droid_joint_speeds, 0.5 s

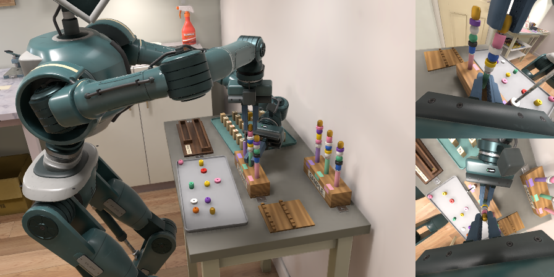R joints 107 16 -104 87 -73 82 164, 471 -29 972, 0 0 -100, 99 -11 0, 13. L joints 72 19 -96 58 -24 72 -104, 472 -27 866, -44 -83 -34, -89 47 0, 11. Torso joints 354. Base. Camera 423 -1051 1478, -6 88 -47, 100 4 -6

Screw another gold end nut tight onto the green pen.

[0.00, 0.00, 0.01, 0.01, -0.02, 0.00, -0.10, 0.74, 0.00, 0.00, 0.00, 0.00, 0.00, 0.00, 0.00, 1.00, 0.000, 0.000, 0.000, 0.000]
